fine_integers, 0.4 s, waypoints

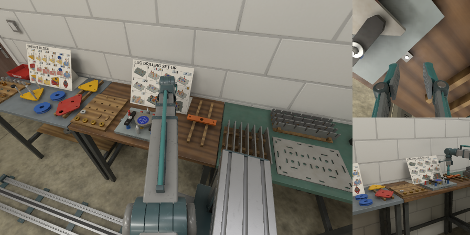R 216 -534 105, 0 1 -100, -68 -74 -1, 34. Base. Camera -21 93 786, 20 -67 -72, -96 -29 0
21621,-53440,10476,-29223,11359,-25,3406,0,0,0

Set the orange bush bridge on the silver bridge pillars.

10314,-59797,8525,-31108,4075,-29,5575,5,2,0
